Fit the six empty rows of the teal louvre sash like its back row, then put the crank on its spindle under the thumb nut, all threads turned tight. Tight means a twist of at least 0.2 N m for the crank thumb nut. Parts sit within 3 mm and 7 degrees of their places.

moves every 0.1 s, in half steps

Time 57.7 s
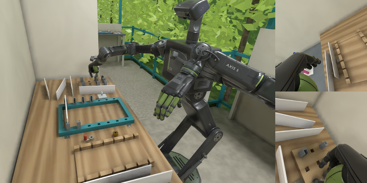C526 R427624555499600500419500558014t515526624i515568626m506543574r490540566l479539559e497578602 L537584388500600500578500562096t515512623i521394624m504394625r487393622l472396602e621560372

R490498575501538498500
R492498577500538500500e510484514
R490498575500538500500
R490500573500536500500
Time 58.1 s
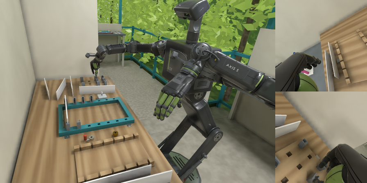C526 R425624572500600500439500579014t515526624i515568626m506543574r490540566l479539559e498576605 L537584388500600500578500562096t515512623i521394624m504394625r487393622l472396602e621560372

R492508569500534500500
R494514559500528500500
R495520543502522501500
R497522527502514501500
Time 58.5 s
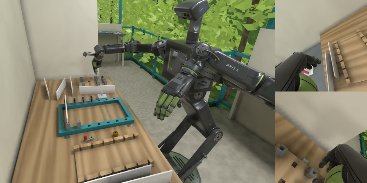C526 R423627585500600499457501590014t515526624i515568626m506543574r490540566l479539559e499576605 L537584389500600500578500562096t515512623i521394624m504394625r487393622l472396602e621560372

R498520511
R499512504500502500500
hold
hold
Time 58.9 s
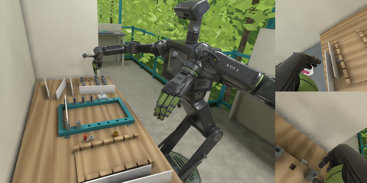C526 R423630586500600500460501592014t515526624i515568626m506543574r490540566l479539559e499577605 L537584388500600500578500562096t515512623i521394624m504394625r487393622l472396602e621560372

R501500498
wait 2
R501506503t500499500i500501500
R501516506
R501528506502500501500
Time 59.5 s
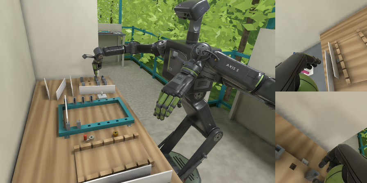C526 R423632587500600500460501592015t515526624i515569626m506543574r490540566l479539559e499577605 L537584388500600500578500562096t515512623i521394624m504394625r487393622l472396602e621560372

R502532504
R502530501
R500522500
hold
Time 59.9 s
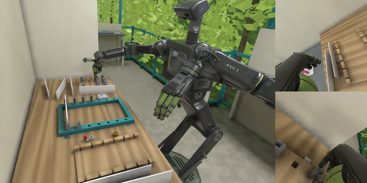C526 R423638587500600500460500592016t515525624i515569626m506543574r490540566l479539559e499579604 L537584389500600500578500562096t515512623i521394624m504394625r487393622l472396602e621560372

R502502501
hold
hold
Rt500504500i500494500
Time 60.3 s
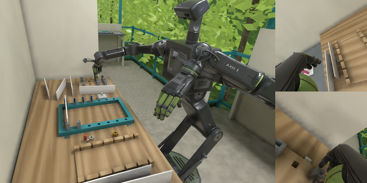C526 R423639587500600500460500592015t515525624i515569626m506543574r490540566l479539559e499579605 L537584388500600500578500562096t515512623i521394624m504394625r487393622l472396602e621560372

hold
Rt500504500i500494500
Rt500504500i501494500
Ri501494500
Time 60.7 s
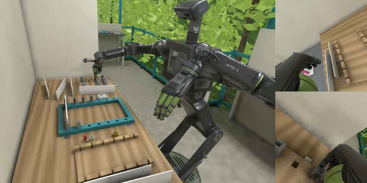C526 R423639587500600500460500592007t515530624i516562626m506543574r490540566l479539559e499579605 L537584388500600500578500562096t515512623i521394624m504394625r487393622l472396602e621560372

Rt500503500i501494500
Rt500501500i500497499
R501500498t501506498i501493497m500500498r500500498l500500499
R501498498t501507498m500500497r500500497l500500497
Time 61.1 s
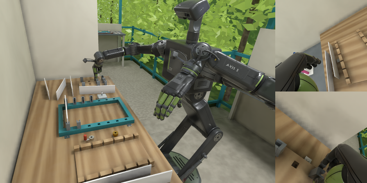C526 R423639587500600500460500592006t515530624i516559625m506543573r490540565l479539559e499579605 L537584388500600500578500562096t515512623i521394624m504394625r487393622l472396602e621560372

R501494498t501509498i501492498m500500497
R500484500m500500497r500500497
R502466501m500500497r500500497l501501498
R501448498m500500497l501501498
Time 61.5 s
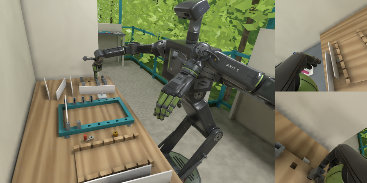C526 R423634587500600500460500592005t515531624i516559626m506544569r491540561l479540555e499578605 L536584389500600500578500562096t515512623i521394624m504394625r487393622l472396602e621560372

R502436489500496500500m500500497r500500497l500501498
R505434475500492500500
R510446453500486500500m500500497r499501498l500500498
R511464433499480497500
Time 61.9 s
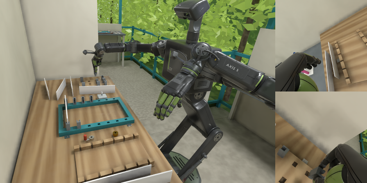C526 R424621580500600500453500588005t515531624i516559626m506544566r490541559l479541553e499576605 L537584389500600500578500562096t515512623i521394624m504394625r487393622l472396602e621560372

R515482414499476497500e482500483
R518494399500470500500m500501499r500501499l500501499
R518498391500468500500
R517500393500468500500
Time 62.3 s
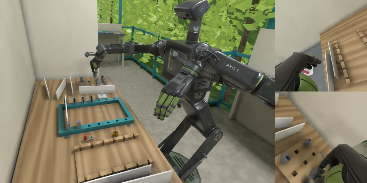C526 R428619558500600501434500575006t515531624i516559626m506545565r490542558l478541552e494577600 L537584388500600500578500562096t515512623i521394624m504394625r487393622l472396602e621560372

R517502393498468499500
R519502392498468499500
R518500394500468500500
R517500393500468500500e468510447
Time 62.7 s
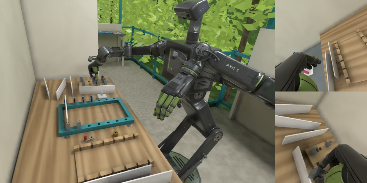C526 R432619534500600501418500557006t515531624i516559626m506545565r490542558l478541552e488582590 L537584388500600500578500562096t515512623i521394624m504394625r487393622l472396602e621560372

R517500393498468499500e469508443
R518500391498468499500e471510439
R519500392500468500500e473510436
R518500394500468500500e476508436
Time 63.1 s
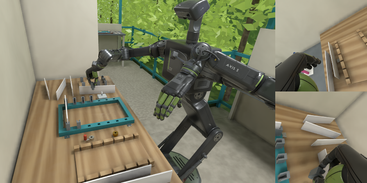C526 R436619510500600501406500535006t515531624i516559626m506545565r490542558l478541552e481584577 L536584388500600500578500562096t515512623i521394624m504394625r487393622l472396602e621560372

R517500393497470501500e478508432
R517500393497470501500e480504429
R518498394500468500500
R518500394500468500500
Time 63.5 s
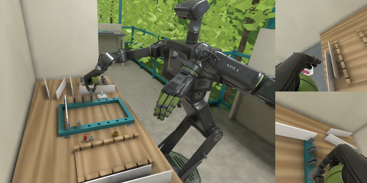C526 R440619486500600501401500512006t515531624i516559626m506545565r490542558l478541552e477585561 L536584388500600500578500562096t515512623i521394624m504394625r487393622l472396602e621560372

R518500394498468499500
R518498394497468501500
R518498394497468501500
R518500394499468502500e500490425
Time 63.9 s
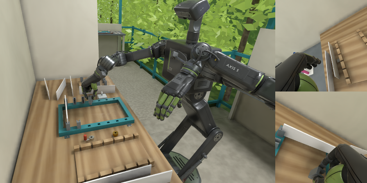C526 R445619462500600500401501488006t515531624i516559626m506545565r490542558l478541552e476585544 L537584388501600500578500562096t515512623i521394624m504394625r487393622l472396602e621560372

R517500396499468502500e503486427
R516502397498470499500
R515510409498472499500
R513522424497476501500
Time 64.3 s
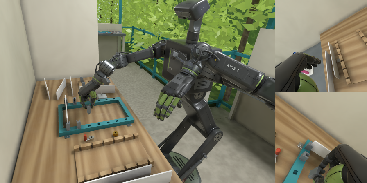C526 R448621441500600501406501466006t515531624i516559626m506545565r490542558l478541552e478583528 L537584388500600500578500562096t515512623i521394624m504394625r487393622l472396602e621560372

R509532448497484501500
R506538470497490501500
R503532488
R503524499
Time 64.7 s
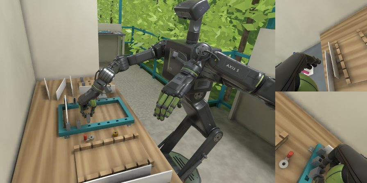C526 R449628434500600500408500460006t515531624i516559626m506545565r490542558l478541552e480586522 L537584388500600500578500562096t515512623i521394624m504394625r487393622l472396602e621560372

R501512503
hold
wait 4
R502498504
hold
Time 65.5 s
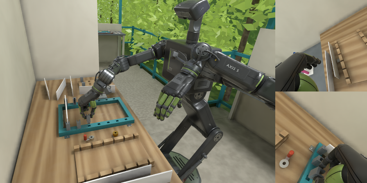C526 R449629434500600500408500460006t515531624i516559626m506545565r490542558l478541552e481587523 L537584388500600500578500562096t515512623i521394624m504394625r487393622l472396602e621560372

hold
hold
R499504504
R501510506
R502512504499502502500
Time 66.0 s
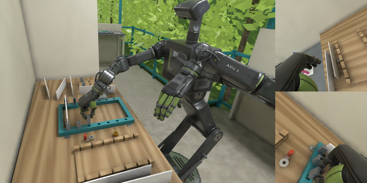C526 R449631435500600500408500460006t515531624i516559626m506545565r490542558l478541552e481588523 L537584388500600500578500562096t515512623i521394624m504394625r487393622l472396602e621560372

R502510504
hold
hold
hold
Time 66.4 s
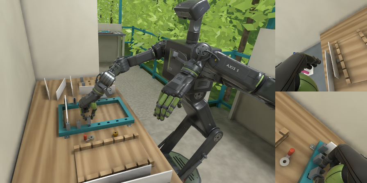C526 R450632435500600499408499461006t515531624i516559626m506545565r490542558l478541552e481589523 L537584388500600500578500562096t515512623i521394624m504394625r487393622l472396602e621560372

R502504501
R502512501497502501500
R501520503e501506503
R501524503499500502500
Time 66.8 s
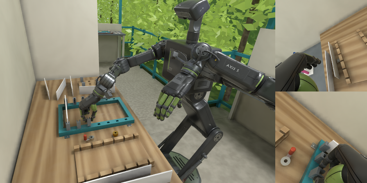C526 R450635435499600498408499461006t515531624i516559626m506545565r490542558l478541552e481590524 L537584388500600500578500562096t515512623i521394624m504394625r487393622l472396602e621560372

R501516503
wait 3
Rt500504499i500497499
Rt500501500i500500501
Rt500498500i500502500
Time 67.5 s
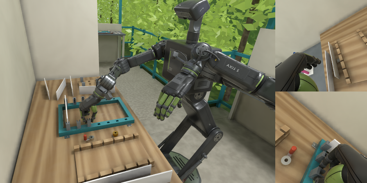C526 R450637435499600498408498461007t515530625i515560627m506545565r490542558l478541552e481591524 L537584388500600500578500562096t515512623i521394624m504394625r487393622l472396602e621560372

Rt500496500i500504500
Rt500493500i499509499m500500502r500500502l500500502
Ri499508499r500498503l500498504
Rt500499500i499505499m500498505r500499506l500499503
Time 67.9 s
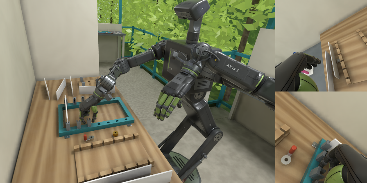C526 R450637435499600498408498461017t515524625i515568625m506545567r490541560l478540555e482591524 L537584388500600500578500562096t515512623i521394624m504394625r487393622l472396602e621560372

Ri500501500m500498505l501498504
R501494503m500500503r500500504l501499504
R501488503i500499500m500500502l501499503
R499476502m500500502r500500502
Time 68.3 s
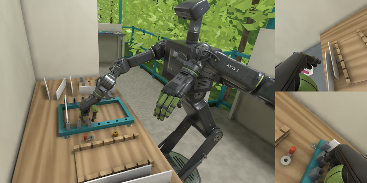C526 R450635435499600498408498461015t515525625i515569625m507543571r490540565l479539559e481590524 L537584388500600500578500562096t515512623i521394624m504394625r487393622l472396602e621560372

R501462503m500500502l500500501
R498452511500504500500m500500502
R492448526500508500500m500500502
R485454548500514500500m500501502
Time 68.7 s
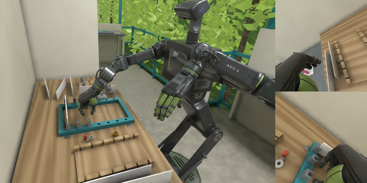C526 R448626439499600498406498465015t515525625i515568625m507543573r490540566l479539559e480587525 L537584388500600500578500562096t515512623i521394624m504394625r487393622l472396602e621560372

R478466569500520500500e483484547
R472480588501526498500e484490559
R466490600501530498500e489498567
R465498606501532498500e493504568
